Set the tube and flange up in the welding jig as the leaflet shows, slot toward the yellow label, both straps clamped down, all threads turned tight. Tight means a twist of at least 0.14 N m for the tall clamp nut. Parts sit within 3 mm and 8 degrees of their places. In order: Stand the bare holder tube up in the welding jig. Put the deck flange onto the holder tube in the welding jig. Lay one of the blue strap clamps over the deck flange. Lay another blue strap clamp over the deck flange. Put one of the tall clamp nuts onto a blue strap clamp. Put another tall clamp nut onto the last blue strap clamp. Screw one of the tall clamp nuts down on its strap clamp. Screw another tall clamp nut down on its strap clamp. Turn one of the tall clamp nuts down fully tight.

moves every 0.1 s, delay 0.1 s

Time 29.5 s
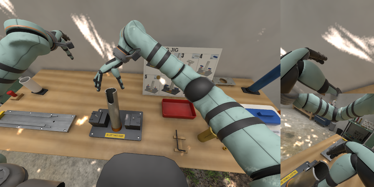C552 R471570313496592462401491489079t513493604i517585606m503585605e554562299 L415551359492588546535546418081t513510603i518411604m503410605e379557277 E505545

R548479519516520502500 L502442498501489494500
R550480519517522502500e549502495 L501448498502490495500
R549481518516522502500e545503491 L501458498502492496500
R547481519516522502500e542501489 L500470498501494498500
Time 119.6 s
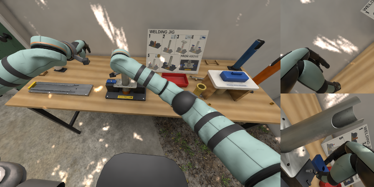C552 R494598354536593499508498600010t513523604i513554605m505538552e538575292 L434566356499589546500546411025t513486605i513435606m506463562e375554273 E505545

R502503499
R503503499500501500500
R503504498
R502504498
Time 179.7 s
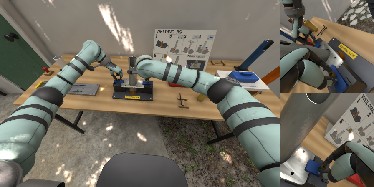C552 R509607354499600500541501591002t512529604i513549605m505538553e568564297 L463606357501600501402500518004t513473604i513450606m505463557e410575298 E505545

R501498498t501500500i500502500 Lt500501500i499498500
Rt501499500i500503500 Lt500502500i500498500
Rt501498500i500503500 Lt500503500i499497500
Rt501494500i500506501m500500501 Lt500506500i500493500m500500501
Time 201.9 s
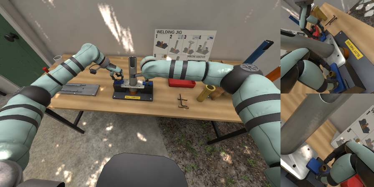C552 R509607353500600499496501600015t513520604i513558605m505537562e577553297 L463607357499600500404499471015t513480604i513441605m505464562e399570294 E505545

R501498499500452501500 L501498499501451499500
R502499500500452501500t500503500i499499500 L501499499501451499500
R502499500500452501500t500504500i499497500 L501499499500452499500
R501499500500453501500i500496500 L501498499500452500500t500497500i499503500
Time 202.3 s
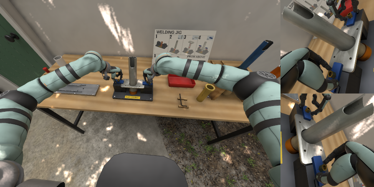C552 R509608354501600499437501578014t513521604i513558605m505537562e584556295 L462608358499600500442500419015t513480604i513441605m505464562e393569291 E505545

R501498500500453501500i500498500 L501498499501451500500t500498500
R500498499500455501500t500507499i501494499m500500499 L501498499501451500500t501493498i501508498m500500499
R500498499500472502500t500501500i500499500m500500501 L501498499500451500500t500499500i500502500m500499500
R500499498500490501500t501505499i501494499m500500499 L500498499500454501500t500495499i501506499
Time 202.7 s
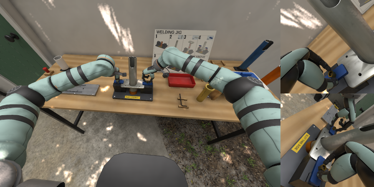C552 R509607354500600500402500521006t513527604i513553605m505537562e579562295 L463608357501600500522500402008t513475603i513447605m505464562e402569297 E505545

Rt500497501i500502501m500500501 L501497498501472502500t499501501i499499501m500500501
Lt500499500i500502499
Ri499503501 Lt500501501i500497501
Rt500503500i500498500 Lt500499500i500502500
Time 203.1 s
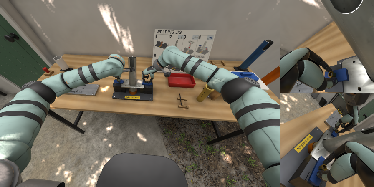C552 R508607353500600500402500519009t513524605i513554606m505537562e578562295 L463607357500600501545501411007t513475604i513447605m505464563e407568300 E505545

Rt500504499i500497499 L500499499t500496500i500498500
Rt501509498i501492498m500500498 Lt500497499i500503499m500500499
Rt500501500i500499500m500499500 Lt501493498i501507498m500500498
Rt500506499i500495499m500500499 Lt500500501i500501500m499500500
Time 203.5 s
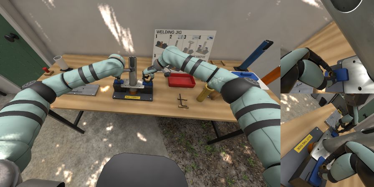C552 R508608354500600500402500519003t513528604i513551605m505537562e578562295 L463608357499600501545501411004t513473604i513448605m505464562e407568300 E505545

R500498499t501511497i502490497m500500497 Lt500496499i500503499m499500500
Rt501514495i502487495m500500497 Lt501491497i501508497m500500498
Rm500500497 Lt501487495i502512495
R500498499500504500500m500500497 L500498499500503500500i502511496
R501498499500521500500t501514495i502488496 L500498499499520500500t501488496i502511496m500500497
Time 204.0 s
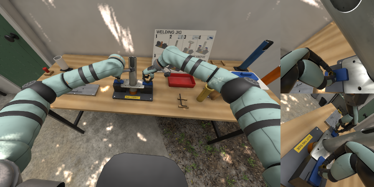C552 R508608354500600500402500519001t513529604i513550605m505537559e578562295 L463608357499600501545501411002t513471603i513450604m505463560e407568300 E505545

R501498499500539499500m500500497 L500498499499539500500
R500498498500546500500i502487495 L500498498500548499500m500500497
R500498498501547500500 L500498498500550499500m500500497
R500498499500548500500i502488496m500500498 L500498499500549500500
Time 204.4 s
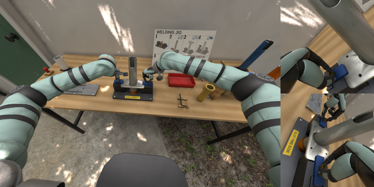C552 R509608354501600499428501570001t513530604i513550605m506537556e584554295 L463608357499600499488499401001t513470603i513449604m505463557e396569293 E505545

R501498499500548501500t502513496m500500498 L500498499501549500500
R501498499501548500500t502512496i502489496 L501498499500550499500i502512496m500500498
R501498499501548500500i502489496m500501499 L501498499500549499500
R500498499500549499500t501510497i501491497m500501499 L501498499500549499500e517508510
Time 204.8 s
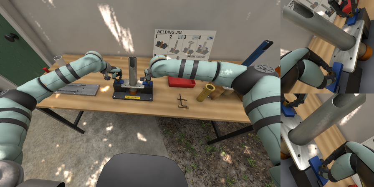C552 R509608354499600499493501600001t513529604i514550605m506537554e576551298 L463608357499600500423499436001t513470603i513449604m505463554e394569291 E505545

R501498499500545499500t501509497i501492497 L501498499500549500500m500499499
R501498499500528499500 L501498499500549500500
R501498499500510499500t502507498i501495498 L502498499500546500500t501492497i501509497
Rt500503500i500498500 L502498499500528500500t500497499i500503499
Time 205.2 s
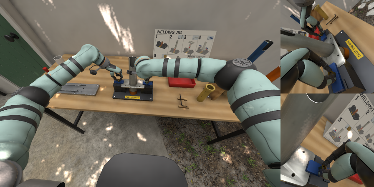C552 R509608354499600500543500590003t512528604i513549605m506538553e566549300 L463608357500600500400500496001t513470603i514449605m505462553e403570296 E505545

Rt501500500i500501500 L502498498500510501500t499500500i500499500m500501501
Rt501500500i500502500 Lt499500500i500498500
Rt501499500i500502500 Lt499501500i500497500
Rt500498499i500503500 L501498499t500502500i500497500
